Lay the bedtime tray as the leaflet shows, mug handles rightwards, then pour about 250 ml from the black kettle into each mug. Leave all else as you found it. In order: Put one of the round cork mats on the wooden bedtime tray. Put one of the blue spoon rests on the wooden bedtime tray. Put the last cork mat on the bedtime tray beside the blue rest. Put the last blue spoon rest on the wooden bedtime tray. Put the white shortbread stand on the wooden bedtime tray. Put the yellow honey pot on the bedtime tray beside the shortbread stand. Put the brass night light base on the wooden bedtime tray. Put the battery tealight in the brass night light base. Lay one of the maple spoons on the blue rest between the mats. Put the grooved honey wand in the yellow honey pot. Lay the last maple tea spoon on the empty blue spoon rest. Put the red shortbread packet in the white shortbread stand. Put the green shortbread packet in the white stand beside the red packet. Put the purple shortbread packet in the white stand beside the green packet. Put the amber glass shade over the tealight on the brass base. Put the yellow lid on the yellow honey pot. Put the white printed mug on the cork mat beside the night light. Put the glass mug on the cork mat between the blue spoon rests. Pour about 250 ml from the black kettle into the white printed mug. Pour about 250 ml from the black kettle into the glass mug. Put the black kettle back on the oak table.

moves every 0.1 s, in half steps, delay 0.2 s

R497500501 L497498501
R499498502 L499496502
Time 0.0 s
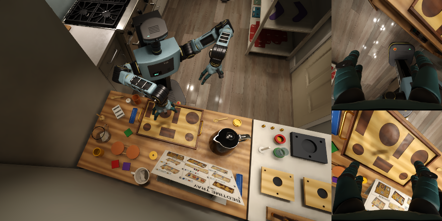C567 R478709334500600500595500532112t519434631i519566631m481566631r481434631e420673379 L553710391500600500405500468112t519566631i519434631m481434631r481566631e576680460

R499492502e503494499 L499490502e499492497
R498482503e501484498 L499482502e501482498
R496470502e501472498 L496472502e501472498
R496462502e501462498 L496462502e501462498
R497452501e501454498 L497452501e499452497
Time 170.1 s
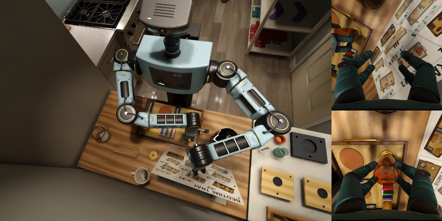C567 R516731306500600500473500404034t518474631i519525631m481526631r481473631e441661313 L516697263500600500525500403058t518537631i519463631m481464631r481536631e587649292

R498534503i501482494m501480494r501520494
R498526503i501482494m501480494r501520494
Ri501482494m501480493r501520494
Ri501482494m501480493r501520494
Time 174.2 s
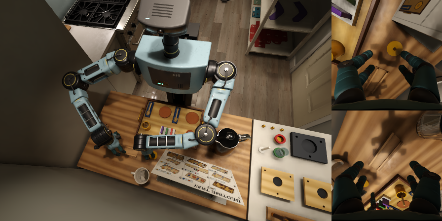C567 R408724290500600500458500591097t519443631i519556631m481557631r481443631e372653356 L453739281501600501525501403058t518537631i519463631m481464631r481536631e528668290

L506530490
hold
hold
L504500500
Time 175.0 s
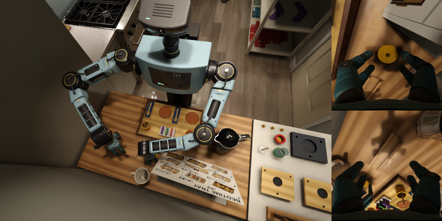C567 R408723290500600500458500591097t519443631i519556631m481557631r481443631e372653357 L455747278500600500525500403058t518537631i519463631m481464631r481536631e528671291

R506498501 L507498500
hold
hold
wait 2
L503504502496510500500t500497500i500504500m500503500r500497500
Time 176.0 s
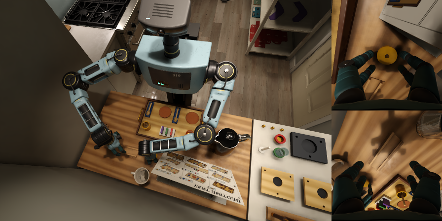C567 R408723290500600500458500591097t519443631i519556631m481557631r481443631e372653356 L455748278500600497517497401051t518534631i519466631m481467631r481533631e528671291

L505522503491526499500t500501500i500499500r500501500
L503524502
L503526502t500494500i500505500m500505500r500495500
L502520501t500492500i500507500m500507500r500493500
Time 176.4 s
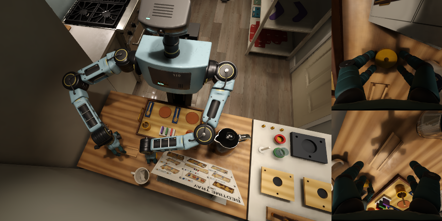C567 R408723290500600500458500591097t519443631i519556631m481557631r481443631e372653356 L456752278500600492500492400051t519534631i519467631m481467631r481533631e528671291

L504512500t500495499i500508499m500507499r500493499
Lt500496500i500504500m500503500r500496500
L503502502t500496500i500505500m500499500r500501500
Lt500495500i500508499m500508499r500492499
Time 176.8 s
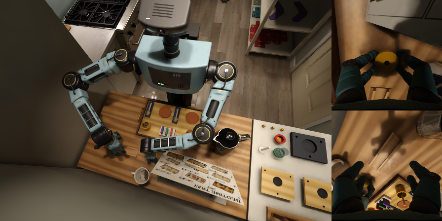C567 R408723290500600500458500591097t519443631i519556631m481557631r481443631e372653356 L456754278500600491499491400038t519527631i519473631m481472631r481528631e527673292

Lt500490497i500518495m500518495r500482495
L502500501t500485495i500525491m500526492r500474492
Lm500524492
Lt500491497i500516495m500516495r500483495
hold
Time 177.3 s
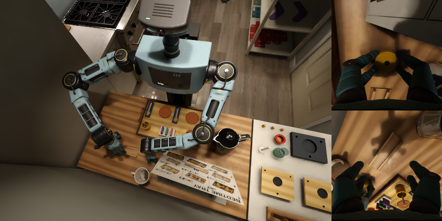C567 R408723290500600500458500591097t519443631i519556631m481557631r481443631e372653356 L456754278500600491499491400034t519525630i519475631m481474630r481527631e527673292

L502488504500502500500m500516496
L501466510500504500500
L495444530500518500500
L484430563500538500500
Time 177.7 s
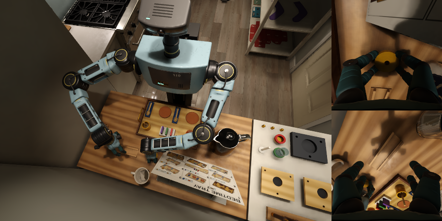C567 R408723290500600500458500591097t519443631i519556631m481557631r481443631e372653356 L456753278500600491499491400034t519525630i519475631m481474631r481527631e528672292

L476424596500560500500t499490498i500517495m500518495r500482495
L471420619500572500500t499489497i500520493m500520493r500479493
L468420631500580500500t499487496i500522492m500522492r500477492
L466420634500582500500t500486496i500523492m500524492r500476492
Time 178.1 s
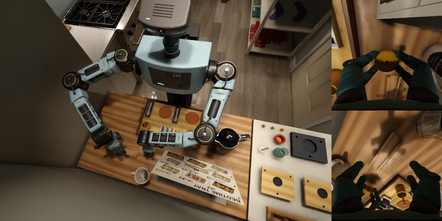C567 R408723290500600500458500591097t519443631i519556631m481557631r481443631e372653356 L452741291498600491472491404034t519525630i519475631m481474631r481527631e528667290

L467420633501582498500
L468422631501580498500
L473432620501574498500
L479452598500562500500
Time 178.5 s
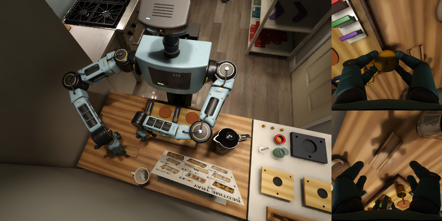C567 R408723290500600500458500591097t519443631i519556631m481557631r481443631e372653356 L446728312494600493432491427033t519525630i519475631m481474631r481527631e521661291

L486478569502546501500
L493506542
L498518522
L501516510
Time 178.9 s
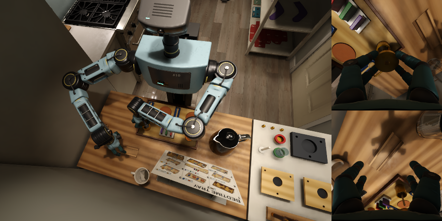C567 R408723290500600500458500591097t519443631i519556631m481557631r481443631e372653356 L443723325493600495415491449033t519525630i519475631m481474631r481527631e515659293

hold
hold
hold
L504512500t499492498i500516495m500516495r500483495
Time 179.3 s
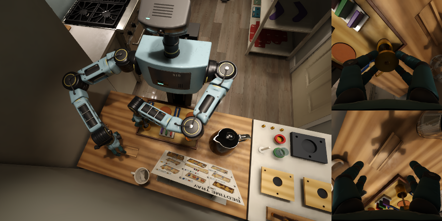C567 R408723290500600500458500591097t519443631i519556631m481557631r481443631e372653356 L442725327492600496413491451033t519525630i519475631m481474631r481527631e514660294

L506524499
L506536499
L504544500t500491498
L502548501500500500500
L502550501t500490498i500517495m500517495r500482495
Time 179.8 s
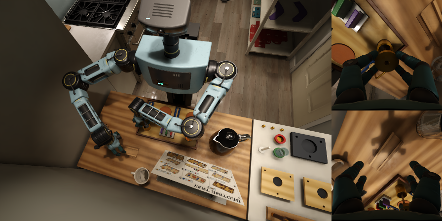C567 R408723290500600500458500591097t519443631i519556631m481557631r481443631e372653356 L443729326493600496413491451034t519525630i519475631m481474631r481527631e514662295

L501542503t500488497i500519494m500520494r500479494
L503534502t500487496i500522492m500522492r500477492
L503526502t499486496i500523492m500524492r500476492
L503520502t499492498i501516495m501516495r501483495
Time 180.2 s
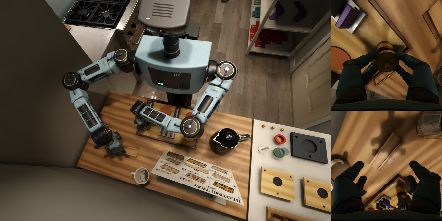C567 R408723290500600500458500591097t519443631i519556631m481557631r481443631e372653356 L443736326493600496413492451034t519525630i519475631m481474631r481527631e514665296

L502514501
L502506501
Lt500491498
hold
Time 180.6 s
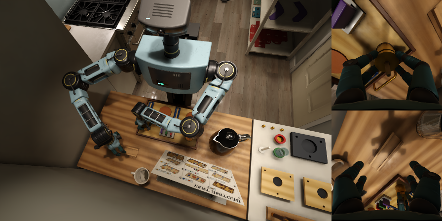C567 R408723290500600500458500591097t519443631i519556631m481557631r481443631e372653356 L443741326493600496413492451034t519525630i519475631m481474630r481527631e514667297

hold
Lt500496499i500508498m500508498r500491498
L503496502t499500500i500501500m500499500r500499500
Lt500502500i500498500m500498500r500502500
R506498499500502500500 L502492501t500504500i500496500m500496500r500504500
R517496484500508500500 L506478499
R532494463500518500500 L514462490
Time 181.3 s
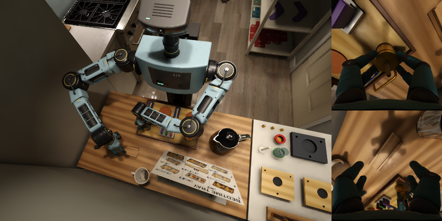C567 R408723290500600500458500591097t519443631i519556631m481557631r481443631e372653356 L443740326493600496413492451038t519527630i519473631m481472631r481529631e514667297

R553492437500532500500e535500425 L536460464t500502500i500497500
R574492414500544500500e552506405 L564468438m500499500
R587490397499552502500e569508392 L598478433t500502500
R596488390497554501500e583510389 L621486448
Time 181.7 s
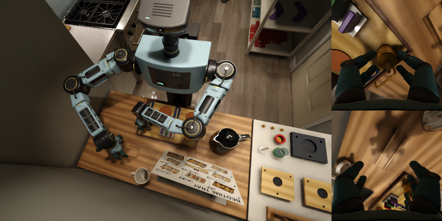C567 R415723282500600500472500596097t519443631i519556631m481557631r481443631e377654346 L447735322492600496413491451045t519530630i519469631m481469631r481531631e519663292

R598488387497554501500 L631490482
R598486387497552501500 L626492510
R594486394498548499500 L602492525
R586490403498544499500 L575494527
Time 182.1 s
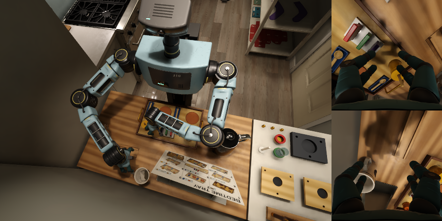C567 R430721263500600501502500600097t519443631i519556631m481557631r481443631e392655328 L467733316492600496413490451047t519532630i519469631m481469631r481531631e537660285

R565500425497534501500 L544498520
R542512451497524501500
R522512476497514501500
hold
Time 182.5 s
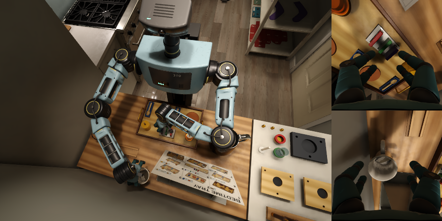C567 R442721250500600501522499598097t519443631i519556631m481557631r481443631e406656319 L476732319492600495413491451047t519532630i519469631m481469631r481531631e544659284

R503502499
hold
hold
hold
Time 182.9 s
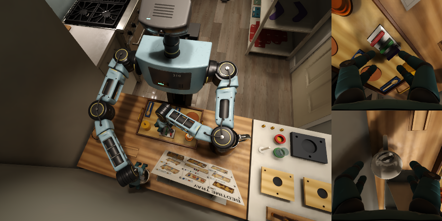C567 R443722248500600500526500596097t519443631i519556631m481557631r481443631e411657317 L476732320493600496413491451047t519532630i519469631m481469631r481531631e544659284

hold
hold
hold
R498498503 L499500502
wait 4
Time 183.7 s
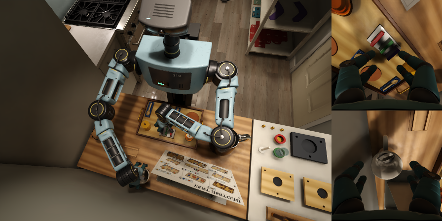C567 R443722248500600500526500596097t519443631i519556631m481557631r481443631e411657317 L476732319493600496413491451047t519532630i519469631m481469631r481531631e544660284

R503514502500496500500t500505500i500495500m500495500r500505500
R504528500500494500500
R504536500500494500500t500502500i500499500m500499500r500502500
R503538502t500505500i500491501m500490501r500509501
R503536502t499500500i500499500m500498500r500501500
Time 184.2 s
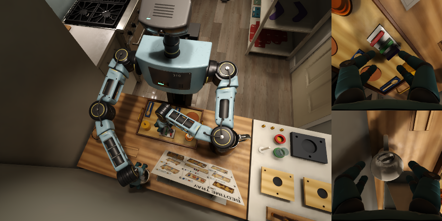C567 R443726248500600500524500597089t519447631i519553631m481553631r481447631e412658317 L476732319493600496413491451047t519532630i519469631m481469631r481531631e544660284

R502536504t500505501i500493501m500492501r500507501
R501534503t500499500i500502500m500503500r500498500
R501530503t500505500i500496500m500495500r500504500
R501522503t500510499i500491499m500490499r500509499
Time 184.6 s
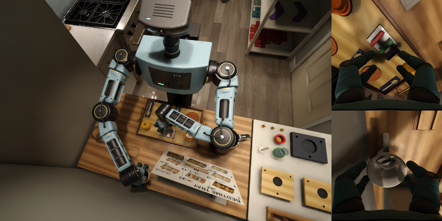C567 R444732248500600500523500597082t519450632i519548632m481548632r481451632e414661317 L476732319493600496413491451047t519532630i519469631m481469631r481531631e544660284

hold
R501506503t500501500i500497500m500501500r500503500
Rt500509500i500486500m500484500r500515500
Rt500522498i500468496m500466495r500533496
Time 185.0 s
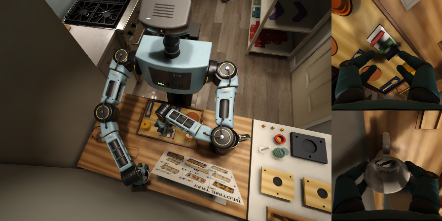C567 R443735247500600500523500597072t519456631i519544631m481544631r481455631e415662317 L476732320493600496413491451047t519532630i519469631m481469631r481531631e544660284

Rt500531494i500455488m500453487r500546488
hold
hold
Rt499528495r500544488
Ri500458489m500456488r500543489
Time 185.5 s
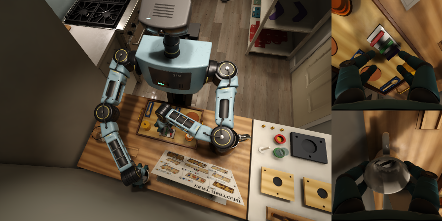C567 R443735247500600500523500597067t519458631i519542632m481542631r481457631e415662317 L476732320493600496413491451047t519532630i519469631m481469631r481531631e544660284

hold
Rt499527495i500459489m500457488r500542489
R502488504
R500468504
R490436508
R478404517t499526496i500459490m500458489r500541490
R464384525
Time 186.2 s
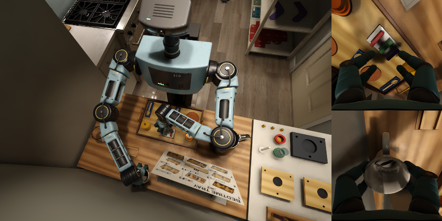C567 R443731248500600500523500597067t519458631i519542631m481542631r481457631e413661317 L476732319493600496413492451047t519532630i519469631m481469631r481531631e544660284

R456378529
R459390529
R467412522
R479442515
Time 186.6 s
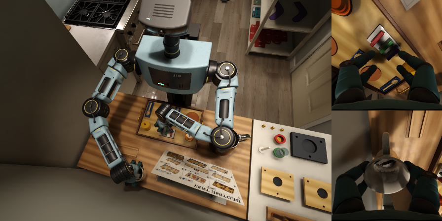C567 R438715251500600499523501597067t519458631i519542632m481542631r481457631e405655319 L476732320493600496413491451047t519532630i519469631m481469631r481531631e544660284

R490466508
hold
hold
hold
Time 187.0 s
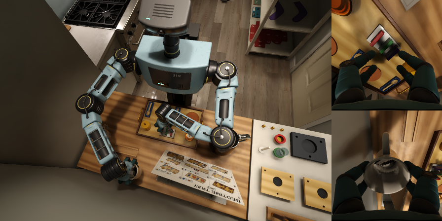C567 R434706253500600500523500597067t519458631i519542632m481542631r481457631e400650322 L476732319493600496413492451047t519532630i519469631m481469631r481531631e544660284

hold
B497500502
B488499507
B475498513
Ri501459489m501457488r501542489 B462496520
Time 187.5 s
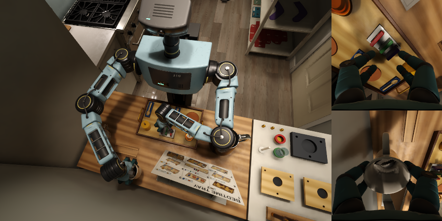C567 R435706253500600500523500597067t519458631i519542632m481542631r481457631e400650323 L476732320493600496414492450047t519532630i519469631m481469631r481531631e545660286

B452495526
R503492511 B444494531
B438493534
B436493535
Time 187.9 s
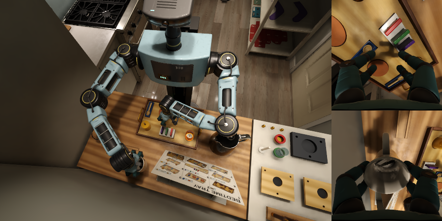C567 R446706267500600500517500599067t519458631i519542631m481542631r481457631e407649335 L483732336493600495417491445047t519532630i519469631m481469631r481531631e554660309

Ri501459490m501458489r501542490 B438493534
B442494532
B448494529
B457495524
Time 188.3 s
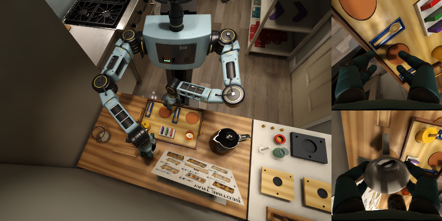C567 R459706287500600500507500600067t519458631i519542632m481542631r481457631e414650349 L490732359493600494422491438047t519532630i519469631m481469631r481531631e563660334

Ri501459490m501458489r501542490 B468497517
Ri501459490m501458489r501542490 B481499510
Ri501459490m501458489r501542490
Ri501459490m501458489r501542490
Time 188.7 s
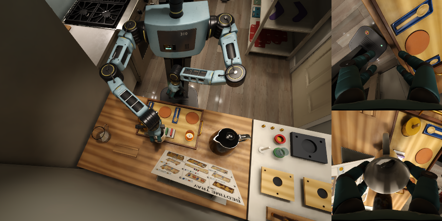C567 R469706304500600500500500600067t519458631i519542632m481542631r481457631e420650363 L495732379494600494427491432047t519532630i519469631m481469631r481531631e569660360

Ri501459490m501458489r501542490
Ri501459489m501457488r501542489
Ri501459489m501457488r501542489
Ri501459490m501458489r501542490
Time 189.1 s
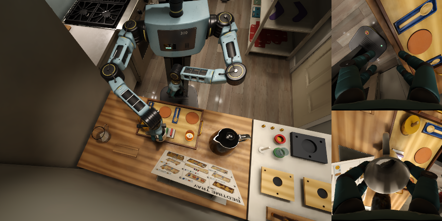C567 R470707303500600500500500600067t519458631i519542632m481542631r481457631e420650363 L495733378494600494428492432047t519532630i519469631m481469631r481531631e569660360

Ri501459490m501458489r501542490
Ri501459490m501458489r501542490
Ri502459490m501458489r502542490
Ri502459489m502458488r502542489
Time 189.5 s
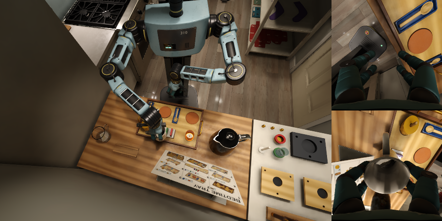C567 R470706305500600500500500600067t519458631i519542632m481542631r481457631e420650363 L495732379494600494427491432047t519532630i519469631m481469631r481531631e569660360

Ri502459489m502457488r502542489
Ri502459490m502458489r502542490
Ri502459490m502458489r502542490
Ri502459490m502458489r502542490 L507500497
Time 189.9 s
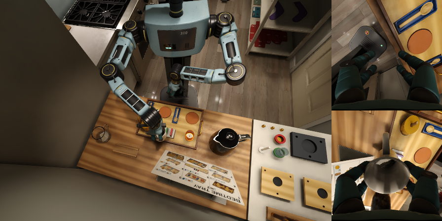C567 R470706304500600500500500600067t519458631i519542631m481542631r481457631e420650363 L495732379494600494428491432047t519532630i519469631m481469631r481531631e569660360

Ri502459490m502458489r502542490 L525500487
Ri502459489m502458488r502542489 L548498471
Ri502459489m502458488r502542489 L576498453
R507498507t499527496i502459490m502458489r502542490 L601498435
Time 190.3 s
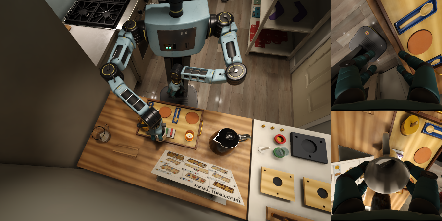C567 R469706304500600500500500600067t519458631i519542632m481542631r481457631e420650363 L496732378494600494428492432047t519532630i519469631m481469631r481531631e570659360

R523502516500502500500i502459490m502458489r502542490 L617500424
R544506532500506500500i502459490m502458489r502542490 L625500420
R568512549500510500500i502459490m502458489r502542490 L629498417
R590518563500514500500i502459489m502458488r502542489 L629498417e604466564
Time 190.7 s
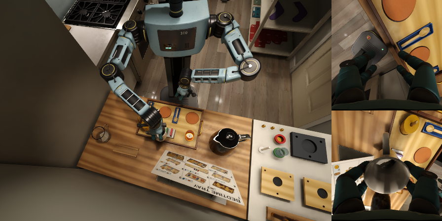C567 R471707305500600500500500600067t519458631i519542632m481542631r481457631e420650363 L513732367493600494427491432047t519532630i519469631m481469631r481531631e592654367

R605524574500518500500i502459489m502458488r502542489 L630498416
R613526579500520500500i502459489m502458488r502542489 L629500417
R617526581500518500500i502459490m502458489r502542490 L627498416
R618526583500516500500i502459490m502458489r502542490 L626498418
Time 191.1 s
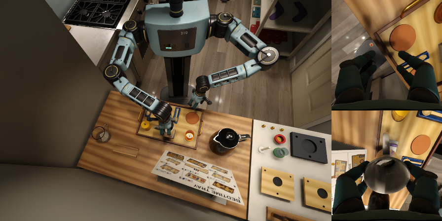C567 R483710313500600500507500600067t519458631i519542631m481542631r481457631e424652362 L531732355493600494427491432047t519532630i519469631m481469631r481531631e605651375

R617526584501514498500i502459490m502458489r502542490 L619498421
R614526582501514498500i502459490m502458489r502542490 L607498430
R605524577501514498500i502459489m502458488r502542489 L583498446
R594526568501514498500i502459489m502458488r502542489 L558498463
